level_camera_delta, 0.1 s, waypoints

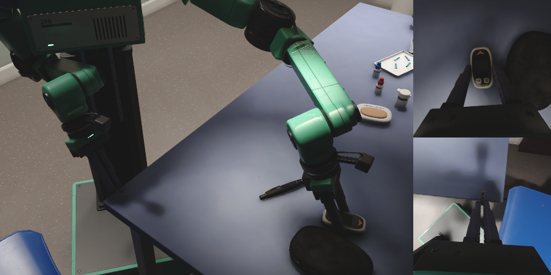R -215 699 650, 37 88 -29, -61 0 -79, 5. L 272 689 541, 41 90 -15, -35 1 -94, 45. Camera 706, 0 65 76, 100 1 0

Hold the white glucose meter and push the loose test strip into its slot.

R500500500500500500499 L500490500500500501494
